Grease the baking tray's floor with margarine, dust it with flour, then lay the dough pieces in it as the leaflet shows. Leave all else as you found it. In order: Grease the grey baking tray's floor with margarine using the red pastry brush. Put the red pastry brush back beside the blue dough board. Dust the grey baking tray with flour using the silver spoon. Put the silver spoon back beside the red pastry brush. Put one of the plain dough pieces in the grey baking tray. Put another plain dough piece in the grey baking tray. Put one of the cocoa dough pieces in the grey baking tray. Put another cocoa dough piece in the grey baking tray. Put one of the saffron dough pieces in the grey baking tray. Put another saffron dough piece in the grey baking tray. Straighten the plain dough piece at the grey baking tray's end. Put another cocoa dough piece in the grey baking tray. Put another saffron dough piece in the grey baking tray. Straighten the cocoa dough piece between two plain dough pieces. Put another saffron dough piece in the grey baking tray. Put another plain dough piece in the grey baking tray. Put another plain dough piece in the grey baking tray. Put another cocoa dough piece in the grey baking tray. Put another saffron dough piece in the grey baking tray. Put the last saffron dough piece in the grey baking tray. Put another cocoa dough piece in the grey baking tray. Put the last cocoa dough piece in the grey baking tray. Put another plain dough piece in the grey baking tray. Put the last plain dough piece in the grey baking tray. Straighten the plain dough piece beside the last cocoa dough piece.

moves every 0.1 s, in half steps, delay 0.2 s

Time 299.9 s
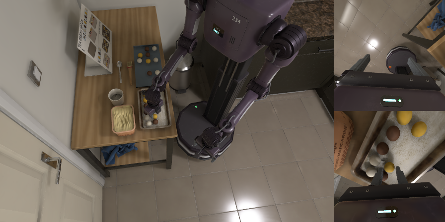C561 R484793408500600500567500574036e531719483 L552778343501600500431500573110e614720408

R472494606507512499500
R470502607506512497500
R470502607507512496500
R472500606509512495500
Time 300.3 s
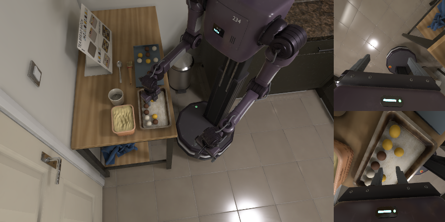C561 R479787427501600504573497569036e538720492 L552778343501600500431500573110e614720408

R470500607507512493500
R470500605507512493500
R469498603507514493500
R467496604507514493500
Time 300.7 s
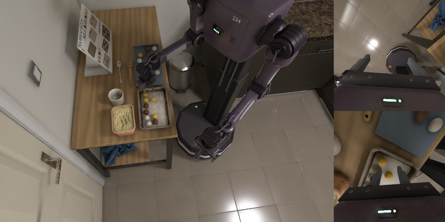C561 R472787451506599508578490561044e543719496 L552778343501600500431500573110e614720408

R467496604506514492500
R468494602505514493500
R469492603504514496500
R470490605503514500500
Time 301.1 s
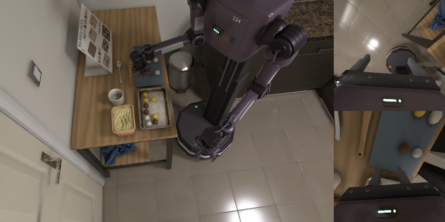C561 R465787474513598512584483552044e542719495 L552778343501600500431500573110e614720408

R472488603498514504500
R475484601494514511500
R478484598491514516500
R482502591489514521500
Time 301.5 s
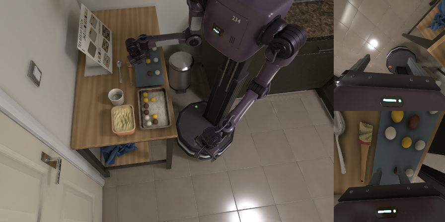C561 R458785497515598511589482542044e539719495 L552778343501600500431500573110e614720408

R486520577489512521500
R493518544494506514500
hold
R501498501
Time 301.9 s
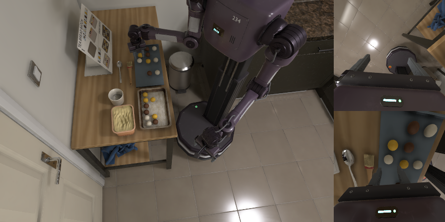C561 R453786517502600501594498534044e537720490 L552778344501600500431500573110e614720408

R503498500
R503498500500502500500
hold
R500520500e495500515
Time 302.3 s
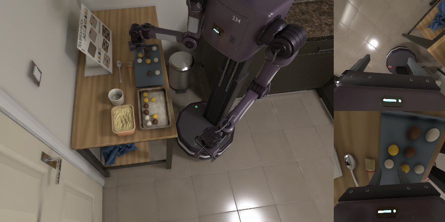C561 R453787519500600500594500533044e537720490 L552778343501600500431500573110e614720408

R500558500
R500566503
R501546501
R503522500
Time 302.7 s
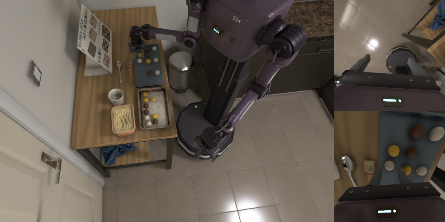C561 R453793519500600500595500532044e536720493 L552778343501600500431500573110e614720408

hold
R501498499
R501498499500500500481
hold
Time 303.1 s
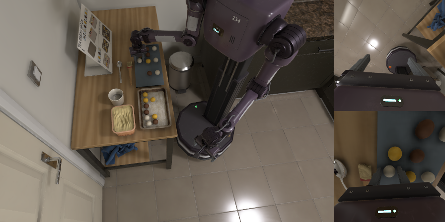C561 R452800519500600500595500532044e535720495 L552778344501600500431500573110e614720408

hold
hold
hold
hold
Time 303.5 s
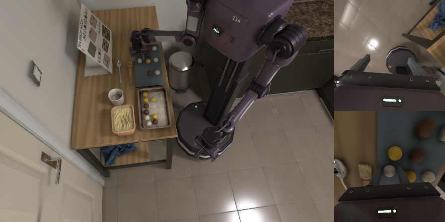C561 R452800519500600500595500532038e535720495 L552778344501600500431500573110e614720408

hold
hold
hold
hold
hold
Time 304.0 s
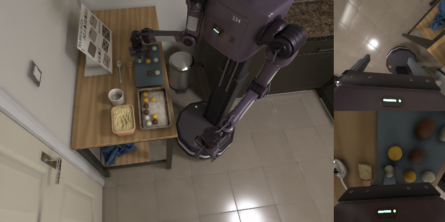C561 R452800519500600500595500532027e535720495 L552778344501600500431500573110e614720408

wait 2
R503496500
hold
R503498500
hold
R503480500
R503446500
R507434478503496497500
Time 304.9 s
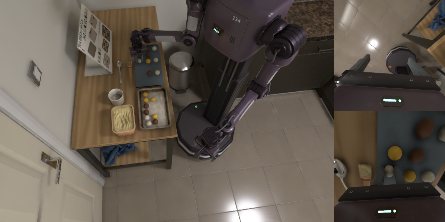C561 R452799519500600500595500532027e535720495 L552778344501600500431500573110e614720408

R517448444508492490500
R524472416511490488500
R528494402511488488500
R531504397509486489500
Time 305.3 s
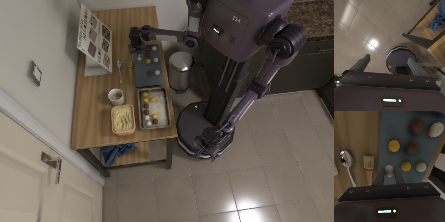C561 R454788513503600503594496535027e539720492 L552778344501600500431500573110e614720408

R531506397505486493500
R533506396500486497500
R533502396497486503500
R535500396494484505500
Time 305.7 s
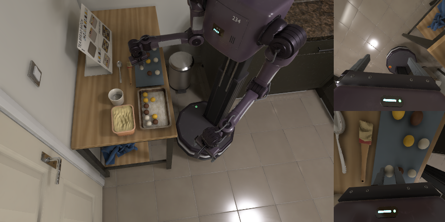C561 R460788491510599511589486544027e543719496 L552778343501600500431500573110e614720408

R535500396493484507500
R535498396491484508500
R534498394490484507500
R534496394491484505500
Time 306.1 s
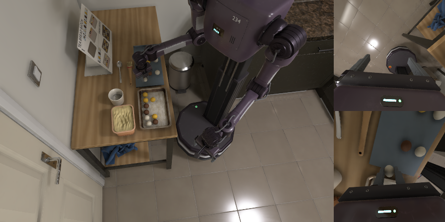C561 R467789467506599509583490554027e546719497 L552778343501600500431500573110e614720408

R534494397493486504500
R534492397494486503500
R535490396494484503500
R535500401496484501500
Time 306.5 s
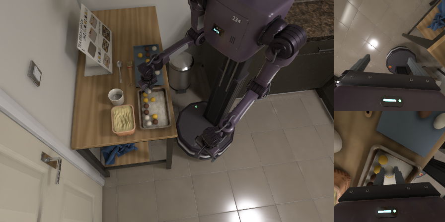C561 R474788444501600503577497564027e544719497 L552778343501600500431500573110e614720408

R532518407497486500500
R523522433497490500500e468502467
R511510471
hold
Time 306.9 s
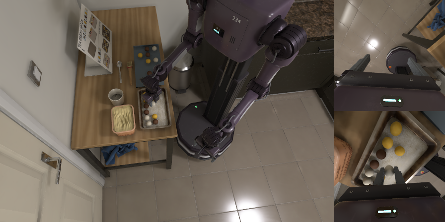C561 R482789421499600501569500573027e537720491 L552778343501600500431500573110e614720408

hold
hold
hold
hold
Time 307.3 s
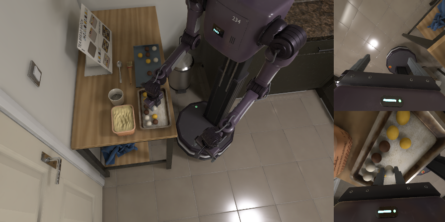C561 R483791417499600500567500574027e535720490 L552778343501600500431500573110e614720408

R500500500
hold
hold
hold
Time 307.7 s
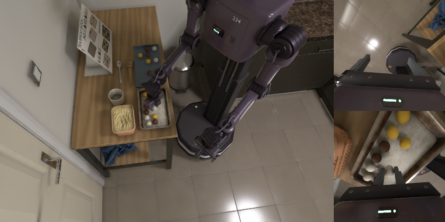C561 R483791417500600500567500574027e535720490 L552778343501600500431500573110e614720408

hold
hold
hold
hold
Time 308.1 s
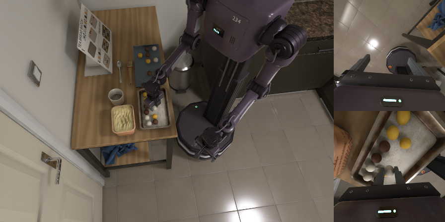C561 R483791417500600500567500574027e535720490 L552778343501600500431500573110e614720408

hold
hold
hold
hold
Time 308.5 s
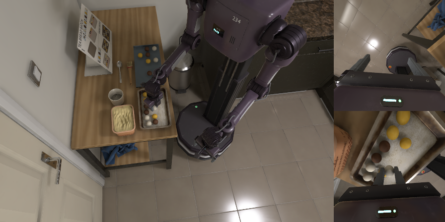C561 R483791417500600500567500574027e535720490 L552778343501600500431500573110e614720408

R501510504500510500500
R503522506500518500500
R504532504500512500500
R503536503500504500500
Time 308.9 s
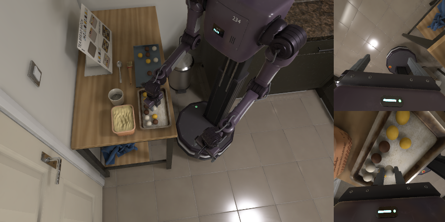C561 R483792417500600500570500572027e535720490 L552778343501600500431500573110e614720408

R501530501
R501522501500500500509
hold
hold
